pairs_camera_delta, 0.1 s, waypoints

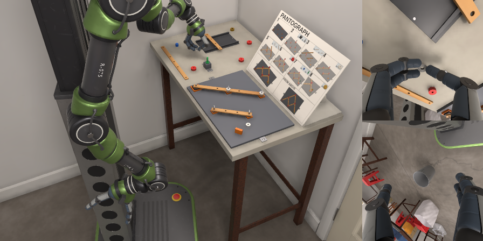R -251 322 1350, -48 73 49, 87 36 33, 126, tips 0 -75 146, 12 74 147, -12 74 147. L 76 -339 1860, 7 74 67, 85 31 -43, 8, tips 0 14 129, 12 -11 130, -12 -11 130. Base. Camera 1869, -4 -73 -69

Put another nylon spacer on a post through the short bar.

R: position x=+1 y=+0 z=+0 rotation rx=+0.3 ry=+0.2 rz=-0.2 | L: position x=+0 y=-9 z=-7 rotation rx=-0.1 ry=-0.2 rz=-0.1 grip=-2 thumb thumb_x=+0 thumb_y=-1 thumb_z=-1 index index_x=+0 index_y=+1 index_z=+0 middle middle_x=+0 middle_y=+1 middle_z=+0 | base forward=+0 left=-1 turn_left=+0.0
